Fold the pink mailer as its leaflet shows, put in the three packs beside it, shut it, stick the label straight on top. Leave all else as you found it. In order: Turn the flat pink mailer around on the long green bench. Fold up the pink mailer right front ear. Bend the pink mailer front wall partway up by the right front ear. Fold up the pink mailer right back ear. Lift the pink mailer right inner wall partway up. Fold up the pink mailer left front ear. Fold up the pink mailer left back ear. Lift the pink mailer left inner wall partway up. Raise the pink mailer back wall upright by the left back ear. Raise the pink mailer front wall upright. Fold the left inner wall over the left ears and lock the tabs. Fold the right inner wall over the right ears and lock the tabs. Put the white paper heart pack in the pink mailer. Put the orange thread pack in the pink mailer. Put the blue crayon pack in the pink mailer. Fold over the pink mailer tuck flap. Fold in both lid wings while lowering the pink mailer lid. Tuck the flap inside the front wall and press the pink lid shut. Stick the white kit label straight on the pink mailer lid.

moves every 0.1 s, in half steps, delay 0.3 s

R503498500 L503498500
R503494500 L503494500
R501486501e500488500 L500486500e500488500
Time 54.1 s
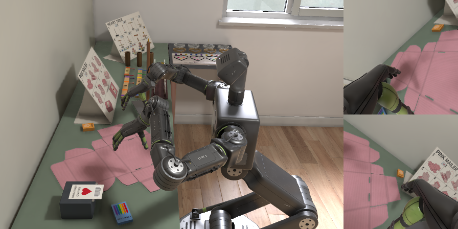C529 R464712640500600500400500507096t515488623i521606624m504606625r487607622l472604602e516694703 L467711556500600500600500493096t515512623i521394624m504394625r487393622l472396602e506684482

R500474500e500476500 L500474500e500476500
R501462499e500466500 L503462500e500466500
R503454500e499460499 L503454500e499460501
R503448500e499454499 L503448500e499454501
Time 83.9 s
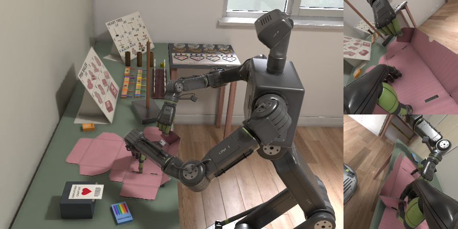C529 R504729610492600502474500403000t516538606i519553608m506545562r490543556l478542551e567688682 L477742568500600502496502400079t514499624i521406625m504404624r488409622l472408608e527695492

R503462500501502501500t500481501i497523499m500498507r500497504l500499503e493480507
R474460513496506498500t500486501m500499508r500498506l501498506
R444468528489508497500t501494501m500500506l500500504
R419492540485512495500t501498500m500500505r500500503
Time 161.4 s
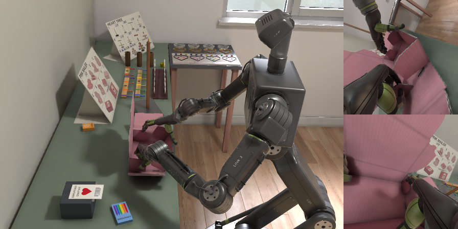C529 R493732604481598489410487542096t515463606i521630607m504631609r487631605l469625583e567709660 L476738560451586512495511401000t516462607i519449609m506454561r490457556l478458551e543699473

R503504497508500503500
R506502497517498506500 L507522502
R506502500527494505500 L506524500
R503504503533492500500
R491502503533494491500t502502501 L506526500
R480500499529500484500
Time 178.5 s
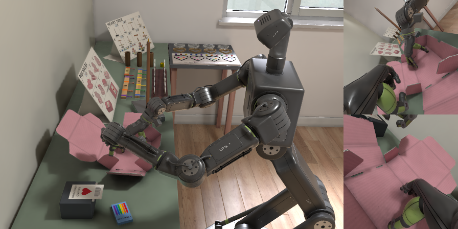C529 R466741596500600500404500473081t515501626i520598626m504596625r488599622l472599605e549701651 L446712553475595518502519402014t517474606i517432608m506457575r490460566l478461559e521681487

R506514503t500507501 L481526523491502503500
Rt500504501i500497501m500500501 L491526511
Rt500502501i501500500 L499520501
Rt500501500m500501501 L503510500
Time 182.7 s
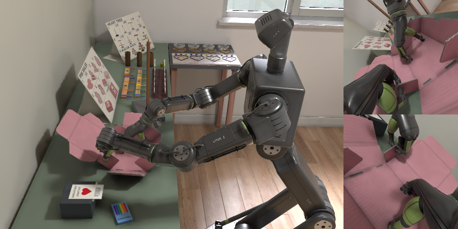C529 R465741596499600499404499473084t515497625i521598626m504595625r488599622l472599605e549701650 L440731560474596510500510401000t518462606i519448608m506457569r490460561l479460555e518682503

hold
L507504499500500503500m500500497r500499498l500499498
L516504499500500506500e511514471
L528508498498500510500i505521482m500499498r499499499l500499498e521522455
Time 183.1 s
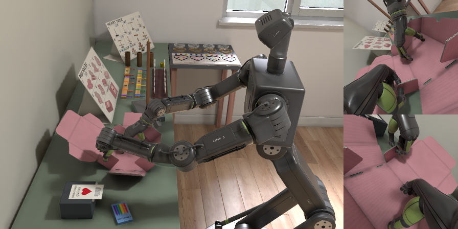C529 R465741596499600499404499473084t515497625i521598626m504595625r488599622l472599605e549701650 L440731560473596510500510401000t518462606i519448608m506457566r490459558l479459553e518682503

L535512497500502514500e529528449
L541520497499502517500e536534450
L540528499499500517500m500499499r500499499e537536455
L537536498499500517500
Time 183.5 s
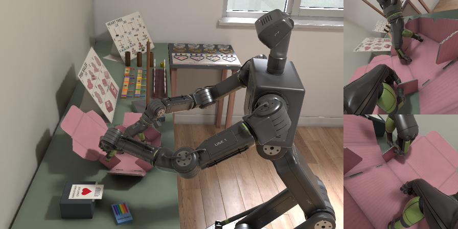C529 R465741596499600499404499473085t514496625i521598626m504595625r488599622l472599605e549701650 L444730560466593510499510401000t517462606i519448608m506456564r490458557l478458551e521686494

L531542498499500517500
Rt501502500 L523540498500498514500
Rt500504500i500498500m501499500 L513532499500498508500
Rt499507501i500497501 L504522499498500504500
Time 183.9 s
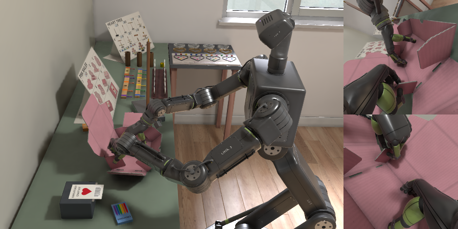C529 R466741596498600500404498473087t515496625i521598626m503598625r488599622l472599605e549701650 L451733560453587511497511401000t515461605i519448608m506455563r490458556l478458551e529693485

Rt499506501
Rt499504501i501500500 Lt506479486i505522481r500499500
Rt499502500
Rt499501500i500501500m500499501
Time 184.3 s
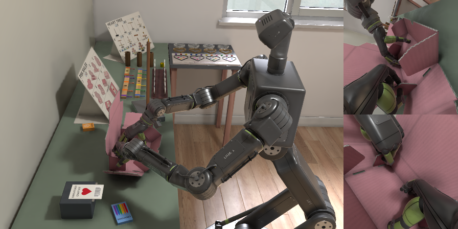C529 R465741596499600499404499473085t516497625i521596626m504599624r488599622l472599605e548701650 L453736560448585511497511401000t515461605i519448609m506455563r490458556l478458551e531695484

Rt499501500i500501500
Rt499501500
Rt499501500
Rt499501500
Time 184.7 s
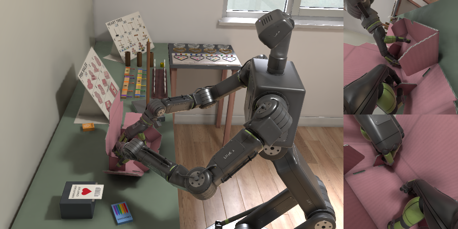C529 R465741596499600499404499473086t516497625i521597626m504598624r488599622l472599605e548701650 L453736560448585511497511401000t515461605i519448609m506455563r490457556l478458551e531695484

Rt499501500m500499501
Ri500501500 Lt507479487
hold
Rm500499501
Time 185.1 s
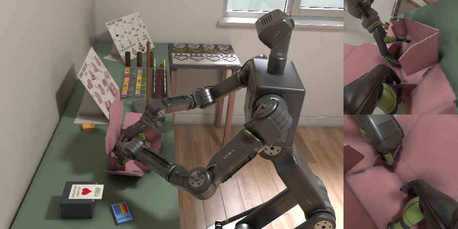C529 R465741596499600499404499473088t516495624i521597626m504599624r488599622l472599605e549701650 L453736560448585511497511401000t515461605i519448609m506455563r490457556l478458551e531695484

hold
L501512499
L500514497
R507518504 L500518497
R505506506 L500520497
R505496506e498492510 L500522497
R504486504t499500500
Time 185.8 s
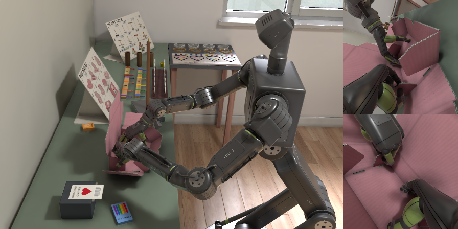C529 R466741596499600500404499473088t516496624i521598626m504600625r488599622l472599605e549701650 L453736560448585511497511401000t516461605i519448608m506455562r490457556l478458551e531695484

R501470501t500495499i500504498m500502499r500504499l500503498 Lt505478486i505521482
R503454497500504500500t497482495i500517492m500516494r500512495l499514491
R509442497500506500500t499472486i500526485m500526487r500524488l498522483
R517440501t502472483i500526484m500526485r500526486l497523480
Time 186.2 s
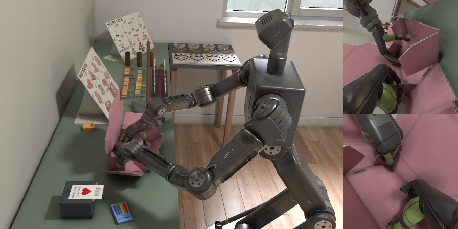C529 R467738596500600500404500473088t515496624i521599626m504599625r488600622l472599605e548699652 L453736560448585511497511401000t516462605i519448608m506455562r490457556l478458551e531695484

R528442507499506501500t501483487i500517488r500518489
R535448511498512504500t500493493m500509494r500510493l499507491
R536466513498518507500l500503496
R531486512497524511500
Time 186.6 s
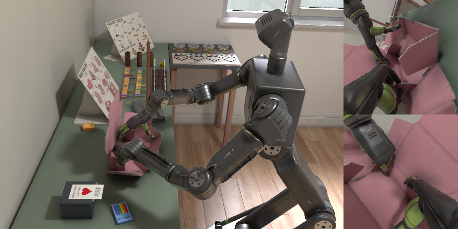C529 R470726596499600499403498477096t516465609i521627609m504627611r488627608l470622587e547697654 L452737560448585511497511401000t515461605i519448608m506455562r490457556l478458551e531695484

R524500511494528514500t500500499 L503522497497500497500
R521504508494528514500
R521506508494528514500
R521506508494528514500
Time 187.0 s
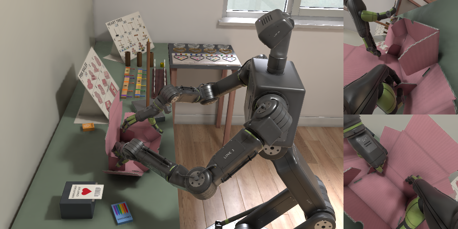C529 R477721599490599498401490494096t515464607i521630607m504631608r488631605l470624585e553701657 L452737560448585511497511401000t515461605i519448608m506455562r490457556l478458551e531695484

R520506509494528514500
R520508509495528513500
R518510508497528514500e523520492
R518512508495528515500
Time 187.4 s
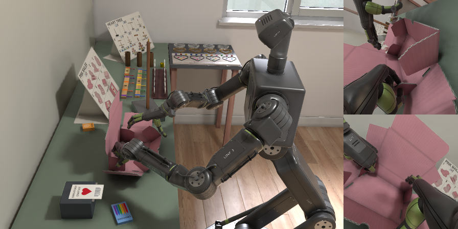C529 R481723601477597496404478519096t515464606i521630607m504631608r488631605l470624585e559706656 L452737560448585511497511401000t515461605i519448608m506455562r490457556l478458551e531695484

R515520510497528517500
R514530512499526517500
R509532513501522516500
R507528510501516513500
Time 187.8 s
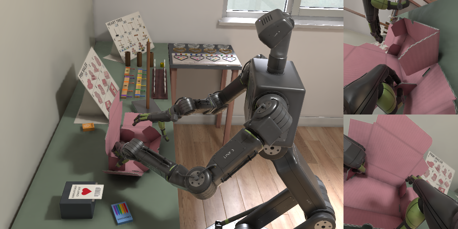C529 R484726603466594499412469536096t515464606i521630607m504631608r488631605l470624585e565711654 L452737560448585511497511401000t515461605i519448608m506455562r490457556l478458551e531695484

R503518506501510507500
hold
hold
hold
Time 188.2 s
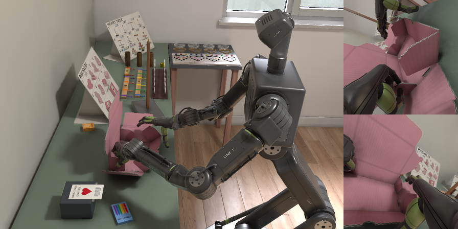C529 R486731605458591504421461547096t515464606i521630607m504631608r488631605l470624585e570715652 L452737560448585511497511401000t515461605i519448608m506455562r490457556l478458551e531695484

hold
hold
R497500500
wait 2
R499502501
R496508501501500501500
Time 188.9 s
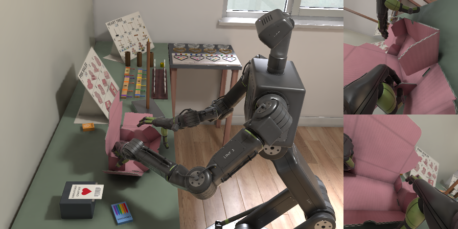C529 R485731605458591505421461547096t515464606i521630607m504631608r488631605l470624585e570715651 L452737560448585511497511401000t515461605i519448608m506455562r490457556l478458551e531695484

R494516503
R493520501501502501500
R492518500
R486508500496500501500
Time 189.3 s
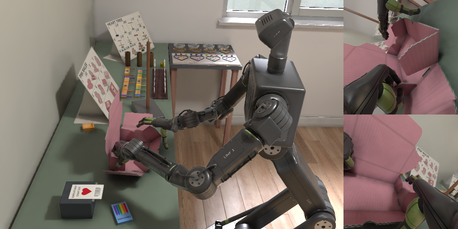C529 R484734605457590505421460547096t515464606i521630607m504631608r488631605l470624585e570715651 L452737560448585511497511401000t515461605i519448608m506455562r490457556l478458551e531695484

R479496501492500500500
R474490502490500498500e483490505
R473490501490498498500
R473490501487498498500t501500501
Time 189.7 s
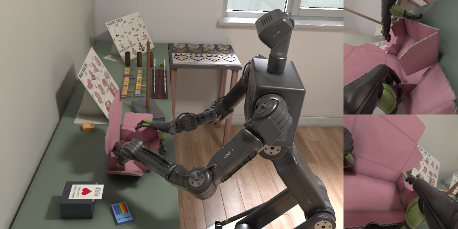C529 R482735605457590503422461548096t515463606i521630607m504631608r488631605l470624585e570716650 L452737560448585511497511401000t515461605i519448608m506455562r490457556l478458551e531695484

R475492499486500497500
R475494499487500498500t502500501
R472494499487500498500
R472498502489502497500
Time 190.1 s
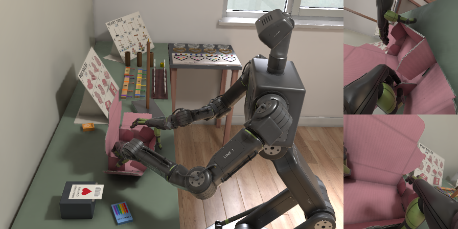C529 R476733605459591493420468551096t513463606i521630607m504631608r488631605l470624585e566714651 L452737560448585511497511401000t515461605i519448608m506455562r490457556l478458551e531695484

R474500505492502494500
R483504502493504493500
R490506498496504493500
R496506496496504493500
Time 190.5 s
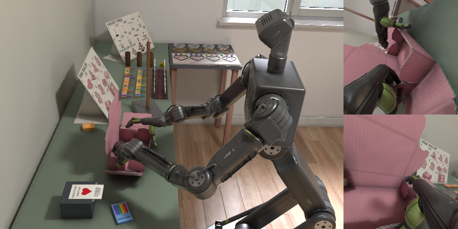C529 R471732605461591487420474553096t514463607i521630607m504631608r488631605l470624584e564712650 L452737560448585511497511401000t515461605i519448608m506455562r490457556l478458551e531695484

R497506497495504491500
R499508499495502491500t501501500
R500512497495500491500t501501499
R503512497496500493500t502501499
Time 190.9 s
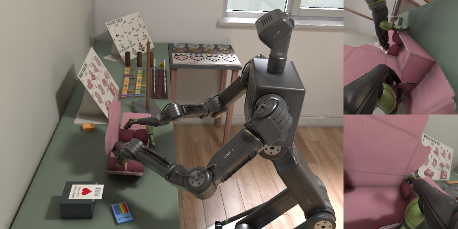C529 R470733605466593484420481556096t514463607i521630607m504631608r488631605l470624584e562712649 L452737560448585511497511401000t515461605i519448608m506455562r490457556l478458551e531695484

R503512497497502494500m500499500
R501512499t502501500
Rt503500500i498497502
Ri498496503m500498501
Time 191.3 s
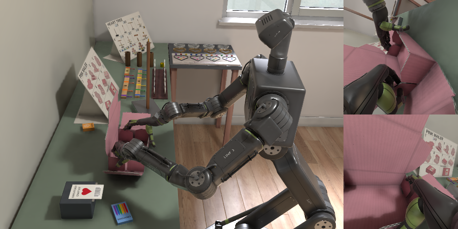C529 R471734605470593481419486557096t514464606i522632605m504632608r488631605l470624584e562712648 L452737560448585511498511401000t515461605i519448608m506455562r490457556l478458551e531695484

Ri497495503
Rm501497501
R499510499494502497500i497494504
R499512496492504500500t502500501i497494504
R497512494490506498500i497493505m501498501
R497512494490506498500i496493505
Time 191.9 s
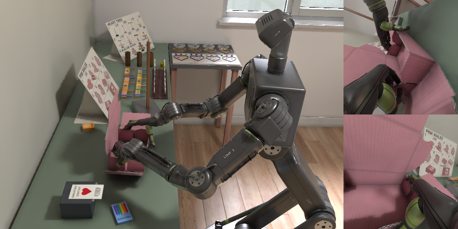C529 R471734605469593480419486557096t515464605i522632605m504631608r488631605l470624584e562712648 L452736560448585511497511401000t515461605i519448608m506455562r490457556l478458551e531695484

Ri496492505 L504518499
Rt501501500 L504516499
Ri495492505m501498502 L503512500
Ri495492506 L503506500
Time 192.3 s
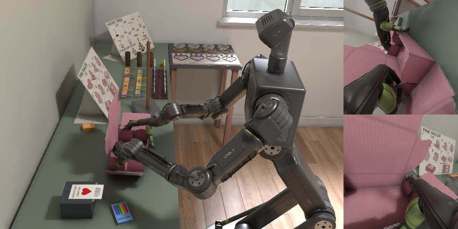C529 R470734604465591476422486560096t516464606i523632605m504631607r488631605l470624584e564713648 L452736560448585511498511401000t515461605i519448608m506455562r490457556l478458551e531695484

Ri495491506m502498502 L503504500
R503514497 L501502501
R503514497496502493500t502501501
Ri495490505
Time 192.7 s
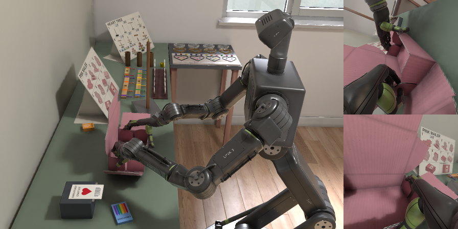C529 R470734604465591476422485560096t515463605i522631606m503631608r488631605l470624584e564713648 L452736560449585510497511401000t515461605i519448609m506455563r490457556l478458551e531694484

Ri494490506
hold
Ri494489506 Lt504483490i504517487
Rt501500501 Lt501494497i501506496
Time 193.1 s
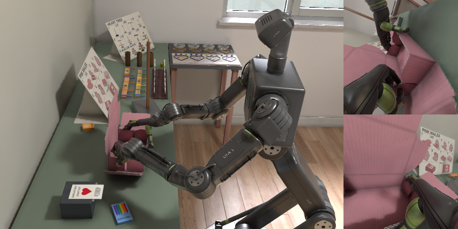C529 R469734604465591476422486561096t515463606i522631606m504630609r488631605l470624584e564714647 L452736560449585510497510401000t515461606i519448609m506455563r490457556l478458551e531694484

Rm502497501 L503500500t500501500i500499500
Ri493489506 L503498500t500503500i500497500
Rt502500500i493489507m502498500 L501494501t500506501i499495500
Ri493488507 L501484501t500516501i498481499m500501505r500502503l500502504
Ri493488507 L503472500t501515501i498484499m500502507r500501503l500501503
L506454497t502508501i499489499m500501508r500502506l501502506
Ri493487507 L507440496500498497500t502501500m500500506
Rm503499501 L513434482502496490500m500500505l500500503
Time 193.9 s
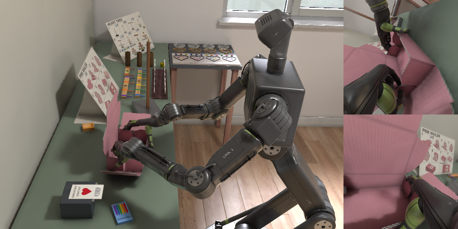C529 R469734603465591476422485561096t516463606i522631606m504630608r488631605l470624584e563714647 L452734560449586510497510401011t515472607i518436609m506456565r490458558l478459552e530693483

Rt499500500 L520436465503496483500t500499499i500501500r500500502l500500502
Ri492486508 L523440454505496479500r500500502l500500502
L524448450504494477500r500500502l501501502
L520458457502494479500r500500502
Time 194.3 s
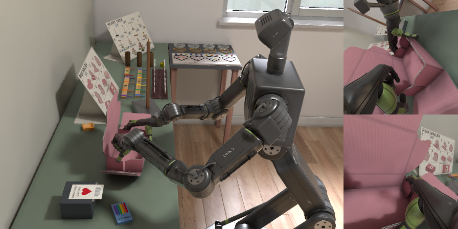C529 R469734603465591476422485561096t517463606i522631606m504630608r488631605l470624584e563714647 L455722557453588510500511401018t517476607i517430608m506457573r490459563l478460557e530688478

Rt499500500i492485508 L514470471502496485500
L506484486
L503494497500500497500
Rt499501500i492484508
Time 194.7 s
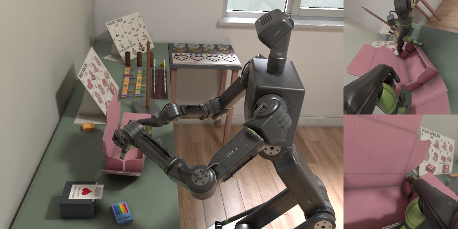C529 R469734603465591477422485561096t516463606i522631606m504630608r488631605l470624584e563714647 L459712547466594511505513401016t517476606i517431608m506457574r490459565l479461559e531683472

Lr500501501
hold
R506516500497500491500t500501500i492484508 L501498501
Ri492483508 Lt500501501i500498502m500500501
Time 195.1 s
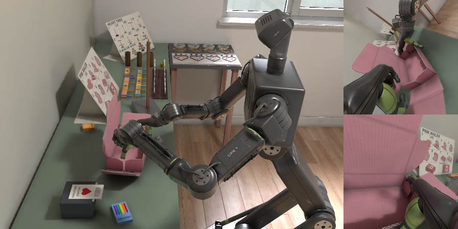C529 R469734603465591477422485561096t515463605i522631606m504630608r488631605l470624584e563714647 L460711546469594511506514401016t517476606i517431608m506457574r490460566l479461559e531683472

Lt501506509i499491511m499499512r500501505l500500501
Lt502519517i501478517m498488533r499499524l501502514
Lt499528516i503471514m498460547r496473550l499490538
Lt498530508i504477506m498441538r497442550l494458547
R507516502 Lt499518501i504489500m500456519r498441531l491438530
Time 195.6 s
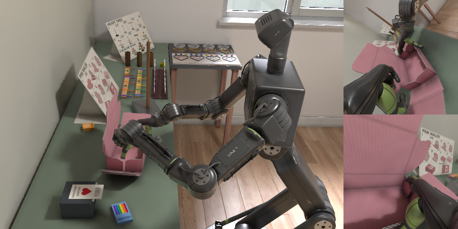C529 R469734603464591477422485561096t515463605i521630607m504630608r488631605l470624584e563713647 L460711546469594511506514401023t517479611i516425615m506457581r490461569l479461560e531683472

Lt499509499i502494499m500475502r500457506l494448507
Rm503500500 Lt499503499m500488499r501480498l499473495
Ll501490496
Lm500495500
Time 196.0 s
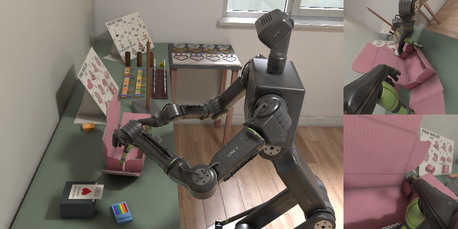C529 R469733603464591477422485561096t515463605i521630607m504630608r488631605l470624584e563713647 L460711546469594511506514401094t516510624i520398625m504403626r487406624l472415609e531683472

Lt499494501i500504501m500504500r500503500l499500500
L500498492503498500500t500483501i500516501m500512500r500512500l500509504
L501498477508496500500m500512500l500508504
L501498463513494499500t500487500i500512500m500512500r500510499
